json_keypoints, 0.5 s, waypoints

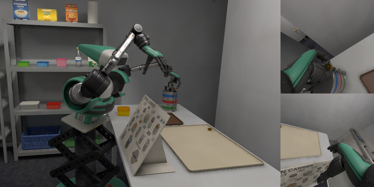R 494 -136 1170, 0 0 -100, 100 0 0, 96, tips 15 -12 123, 21 106 124, 4 106 125, -13 107 122, -28 104 102. L 395 660 964, 0 0 -100, -78 -63 0, 25, tips 16 -28 124, 24 -68 125, 6 -68 125, -10 -39 59, -22 -41 53. Base. Camera 867 -1206 1312, -38 90 -21, 92 39 3
{"right": {"points": [494.0, -136.4, 1290.0, 436.2, -136.4, 1169.9, 552.2, -136.6, 1170.1], "thumb": [15.0, -12.0, 123.1], "index": [21.1, 105.6, 124.2], "middle": [4.0, 106.3, 125.3], "ring": [-12.5, 106.7, 121.6], "little": [-28.1, 104.4, 102.2]}, "left": {"points": [395.7, 660.4, 1083.9, 378.1, 645.9, 964.0, 412.8, 673.9, 963.8], "thumb": [15.6, -28.2, 124.0], "index": [23.7, -67.8, 125.1], "middle": [6.2, -68.0, 125.4], "ring": [-9.5, -39.5, 58.6], "little": [-21.7, -40.7, 53.1]}, "base": [0.0, 0.0, 0.000]}

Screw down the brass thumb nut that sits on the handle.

{"right": {"points": [494.2, -136.3, 1289.9, 436.4, -136.2, 1169.8, 552.4, -136.4, 1170.0]}, "left": {"points": [395.6, 660.2, 1082.8, 388.8, 648.6, 962.8, 403.5, 672.2, 962.9], "thumb": [16.1, -33.7, 123.3], "index": [22.8, -64.3, 124.3], "middle": [6.2, -64.8, 124.4], "ring": [-9.5, -40.5, 65.6], "little": [-21.1, -38.7, 58.7]}, "base": [0.0, 0.1, 0.000]}
